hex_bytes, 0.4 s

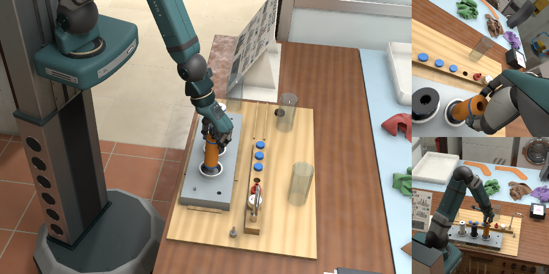R 46 926 1031, -19 97 13, 80 22 -55, 20, tips 16 23 124, 16 71 125, 7 45 63. Base. Camera 1096, 2 66 75, 100 -3 0

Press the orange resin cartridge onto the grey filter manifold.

7F78208287FE7FA825F3B800800800800800800800800800800800800
